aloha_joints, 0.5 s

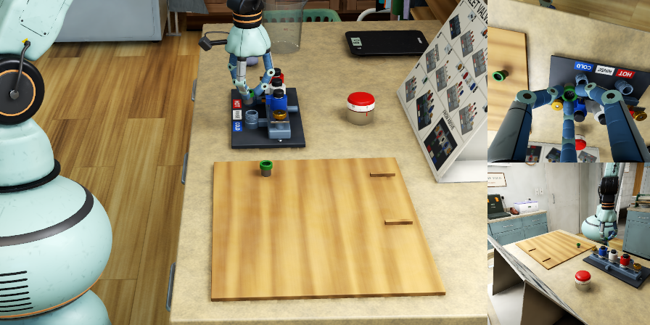R joints 57 29 99 8 49 -42, 271 -430 978, 0 -1 -100, 94 -34 0, 20, tips 0 -17 146, 17 10 146, -14 8 146. Torso joints 287. Base. Camera -1283 -414 1697, 87 0 -50, -1 -100 -2
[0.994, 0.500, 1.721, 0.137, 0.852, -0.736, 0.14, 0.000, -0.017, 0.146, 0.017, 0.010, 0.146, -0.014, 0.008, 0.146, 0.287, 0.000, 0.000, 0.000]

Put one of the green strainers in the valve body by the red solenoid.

[0.842, 0.574, 1.508, 0.119, 0.976, -1.236, 0.04, 0.000, -0.008, 0.141, 0.004, 0.003, 0.139, 0.000, 0.001, 0.139, 0.287, 0.000, 0.000, 0.000]
